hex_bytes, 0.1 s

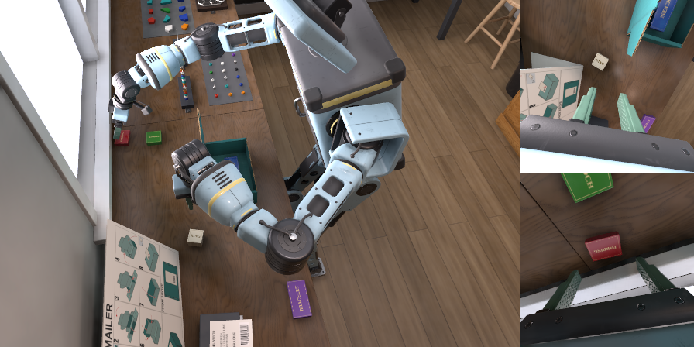R -480 1173 1007, -34 94 -2, 5 -1 -100, 91. L -140 1006 588, -1 100 0, 98 1 19, 36. Base. Camera 1252, 2 82 57, 100 -3 0

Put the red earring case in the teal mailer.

8337FC8838008008002C3800800800800800800AB5800800800
